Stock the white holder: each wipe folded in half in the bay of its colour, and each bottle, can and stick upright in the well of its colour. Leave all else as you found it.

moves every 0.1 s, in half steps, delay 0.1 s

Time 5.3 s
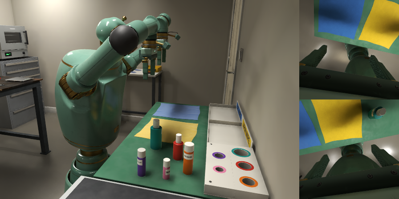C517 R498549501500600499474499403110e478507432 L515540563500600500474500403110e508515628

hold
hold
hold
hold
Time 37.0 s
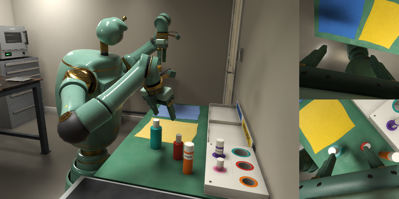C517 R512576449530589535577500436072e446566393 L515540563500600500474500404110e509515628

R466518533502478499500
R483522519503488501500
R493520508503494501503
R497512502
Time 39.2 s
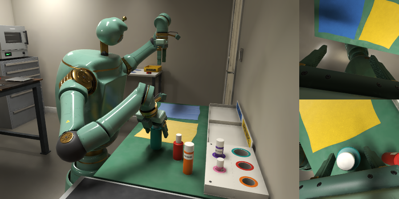C517 R508601461525588542586500449075e442583398 L515540563500600500474500404110e509515628

hold
hold
hold
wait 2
R500488500
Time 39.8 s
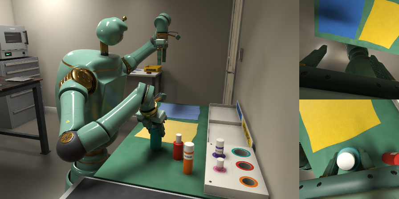C517 R507601461525588542586500449047e442583398 L515540563500600500474500404110e509515628

R500472500500502500500
R500448500500506500500
R500426500500508500500
R503412498500512500500
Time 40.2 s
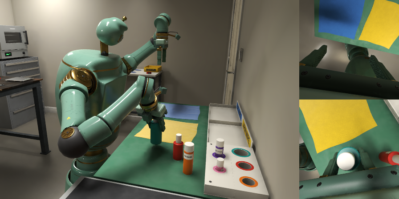C517 R508593461526588541585500447047e444579397 L515540563500600500474500404110e509515628

R510406497500514500500e537446497
R525416492500516500500
R544436488502518499500
R567460480501520497500
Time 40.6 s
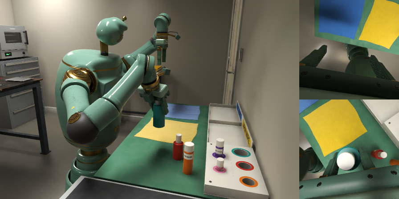C517 R512575460530588537578500438047e451567396 L515540563500600500474500404110e509515628

R587478470499524498500
R598490469499526498500
R601494467499526498500
R601496467499528498500e555504535
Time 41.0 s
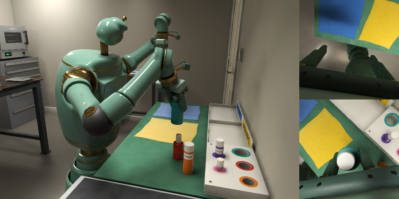C517 R531570454536588532566500425047e462563400 L515540563500600500474500404110e509515628

R601496467499528498500
R603496466499528498500
R603496466498528497500
R601498467498526497500
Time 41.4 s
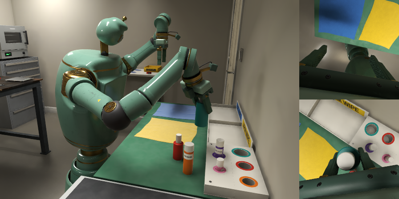C517 R554569447541588524549501413047e474562408 L515540563500600500474500404110e509515628

R601496467498526497500
R600498465500528496500
R596502467498528497500
R578514471498524497500
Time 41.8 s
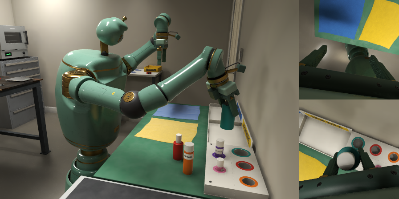C517 R576569440545588515531501405047e486557420 L515540563500600500474500404110e509515628

R557528478498520497500
R535546484499516498500
R517560493499512498500
R505562497499508498500
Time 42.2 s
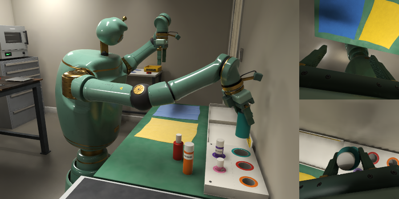C517 R587577436547588509518500402047e493553431 L515540563500600500474500404110e509515628

R501556497499506498500
R497540499500506500500
R497522499
R498508501
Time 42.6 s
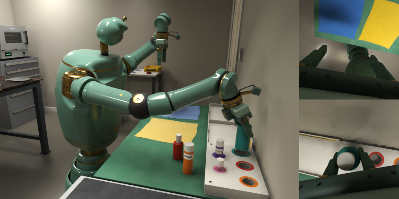C517 R588588435547588506513500401047e492561429 L515540563500600500474500404110e509515628

R498502501
hold
hold
R497502499
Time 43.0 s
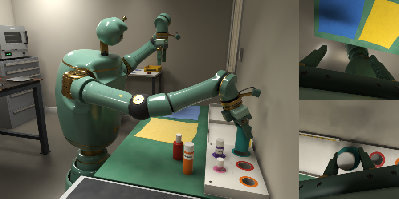C517 R588589435547588506513500401047e492562429 L515540563500600500474500404110e509515628

R497508499
R498516501
R498522501
R498530501
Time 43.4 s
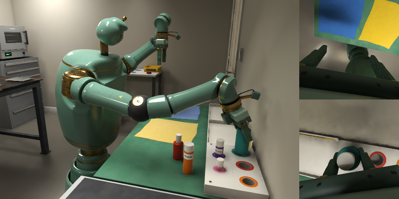C517 R588592435547588506513500401047e492563429 L515540563500600500474500404110e509515628

R498534501
R498530501
R499520498
R497510499
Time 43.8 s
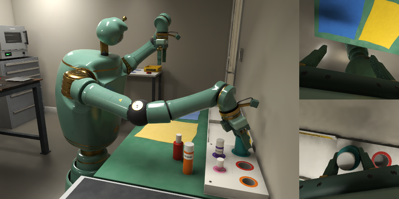C517 R588599435547588506513500401047e491567429 L515540563500600500474500404110e509515628

hold
hold
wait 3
R500496500
hold
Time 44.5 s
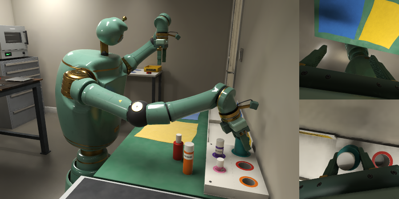C517 R587600435547588506513500401047e490568429 L515540563500600500474500404110e509515628

hold
hold
R498498501499500498515
hold
hold
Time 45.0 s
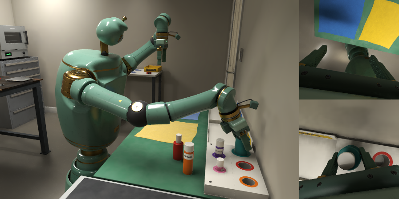C517 R588600435548588506513500401062e490568429 L515540563500600500474500404110e509515628

hold
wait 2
R496488500
R490474499
R483456498
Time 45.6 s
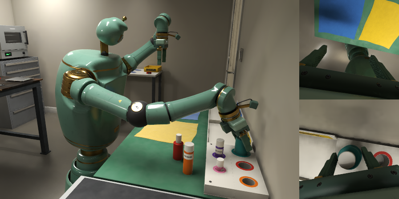C517 R587599435548588506513500401062e490568428 L515540563500600500474500404110e509515628

R474444499501502502500
R459444501501508502500
R444450503500514500500
R427470506500520500500
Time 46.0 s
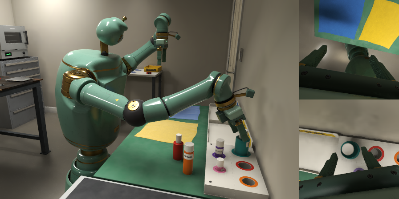C517 R581588435548588505510500401062e487566423 L515540563500600500474500404110e509515628

R414488508501526502500
R407500510501528502500
R403504512501530502500
R402506511501532502500
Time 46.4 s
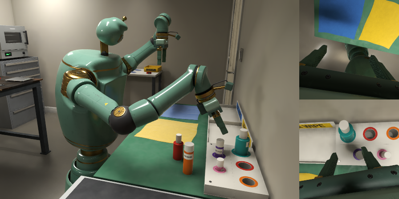C517 R564584436549587495492499400062e477568412 L515540563500600500474500404110e509515628

R400508512502532503500
R401508513502532503500
R403506512501532502500
R411506510501528502500
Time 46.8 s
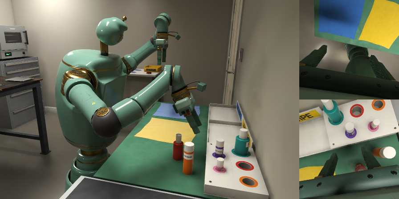C517 R542585439546587484468500405062e466565403 L515540563500600500474500404110e509515628

R423506508502524503500
R446504506502518503500
R465502504501512502500
R483502503
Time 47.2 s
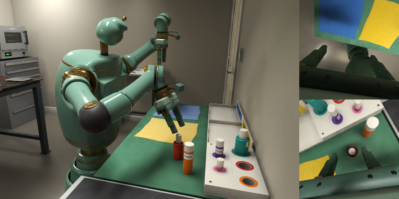C517 R526587440543587477451500413062e460559398 L515540563500600500474500404110e509515628

R494500501
hold
hold
R505512497
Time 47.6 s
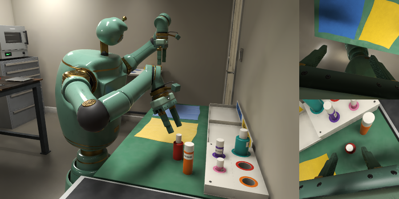C517 R524587441542588476449500414062e459558398 L515540563500600500474500404110e509515628

R509528492
R514544487
R517554485498500501500
R513554490
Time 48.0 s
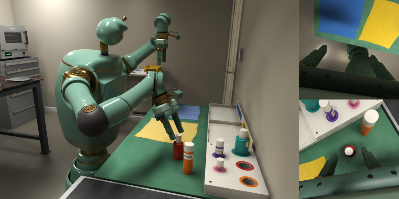C517 R527594439541588476449500414062e458563398 L515540563500600500474500404110e509515628

R509546495e490540503
R505536497
R501526497
R500512500
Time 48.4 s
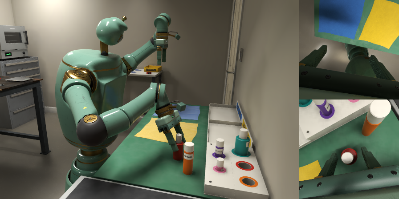C517 R529604437541588476449499414062e457570399 L515540563500600500474500404110e509515628

hold
hold
hold
R500498500500500500467
hold
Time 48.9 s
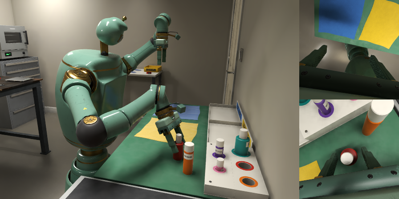C517 R529605437541588476449500414062e457571399 L515540563500600500474500404110e509515628

hold
R497500499
hold
hold
R500500500500500500490
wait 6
R500488500
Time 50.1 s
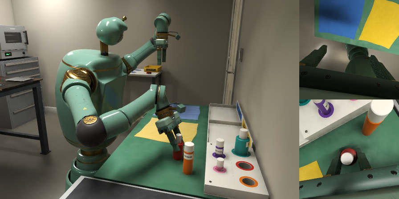C517 R529605437541588476449500414037e457571399 L515540563500600500474500404110e509515628

R500472500500498500500
R498450501500496500500
R499428503500494500500
R503412501500492500500
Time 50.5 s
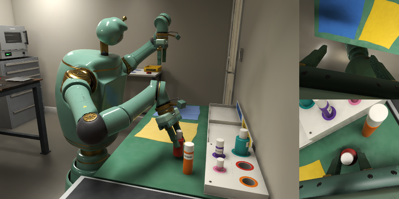C517 R529599437541588476451500413037e458568398 L515540563500600500474500404110e509515628

R508406498500490500500
R522418490500488500500
R540436481500488500500
R562460471500486500500
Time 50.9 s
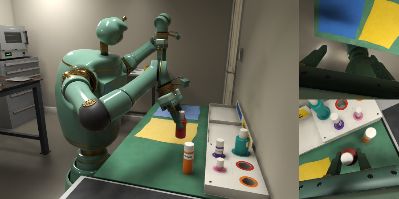C517 R531580436543588480458500409037e460558398 L515540563500600500474500404110e509515628

R578478464502482499500e534524522
R589490458501482497500
R591496454498482497500
R594496455498480497500
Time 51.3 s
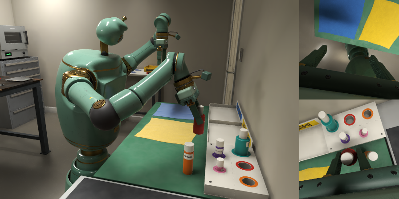C517 R548574429544589486470501405037e468560403 L515540563500600500474500404110e509515628

R596496454499480498500
R592496456498482497500
R584500458498484497500
R569514464498486497500
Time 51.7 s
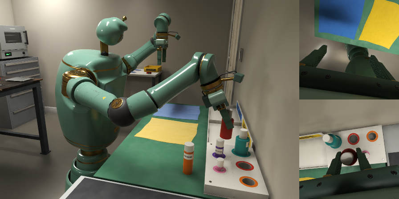C517 R569573419546589494485501401037e480560413 L515540563500600500474500404110e509515628

R554528473498486497500
R532546484498490497500
R514558492498492497500
R505562497499494498500
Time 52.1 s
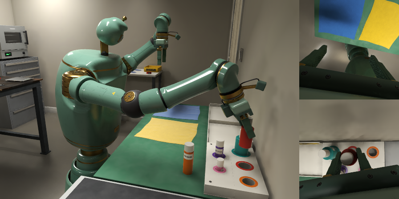C517 R581579414547588498495501400037e487557421 L515540563500600500474500404110e509515628

R500556500500496500500
R498540501500496500500
R498522501
R498510501
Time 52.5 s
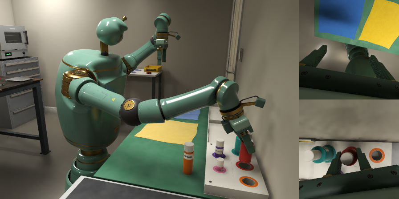C517 R582591413548588500499501400037e486564421 L515540563500600500474500404110e509515628

hold
hold
hold
R500500500
R500504500
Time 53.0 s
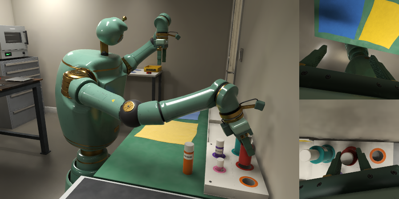C517 R582593413548588500499501400037e486565421 L515540563500600500474500404110e509515628

R500514500
R499522498
R499530498
R497534499
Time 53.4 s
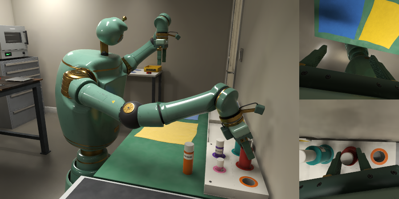C517 R582597413548588500499501400037e485566421 L515540563500600500474500404110e509515628

R498530501
R498522501
R498510501
hold
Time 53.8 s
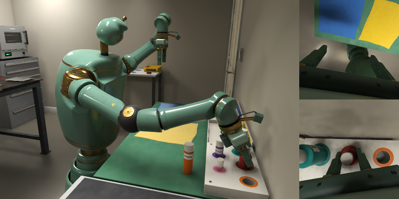C517 R582603413548588500499501400037e485570421 L515540563500600500474500404110e509515628

hold
R500498500500500500515
hold
hold
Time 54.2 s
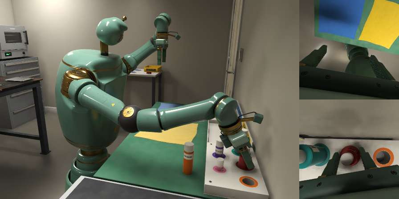C517 R582603413548588500499501400052e485570421 L515540563500600500474500404110e509515628

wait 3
R494488501
R488474500
R483452498
R477434500
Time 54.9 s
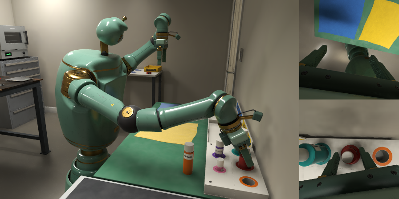C517 R581601413548588500499501400052e484569420 L515540563500600500474500404110e509515628

R464426502500498500500
R452428500500496500503
R436448500500492500500
R422470501501488502504
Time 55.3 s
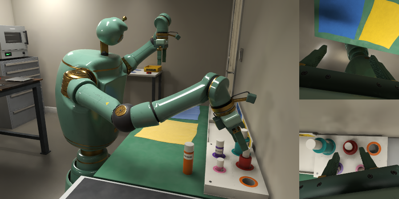C517 R573586413549587500500500400052e480566414 L515540563500600500474500404110e509515628

R409490502499484503500
R400502503499482503500
R395508503501482502500
R395508503501482502503
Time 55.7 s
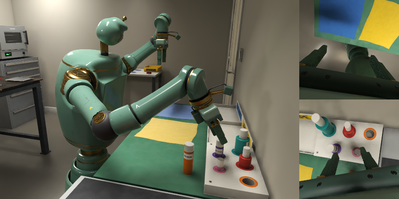C517 R554582413548587504511499401056e464569402 L515540563500600500474500404110e509515628

R404508502501484502500
R420506502502486503500
R444506503502488503500
R464504502501492502500
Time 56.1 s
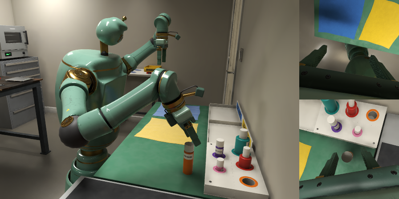C517 R534584414548587510522499403059e445569394 L515540563500600500474500404110e509515628

R482502501
hold
R498500501
hold
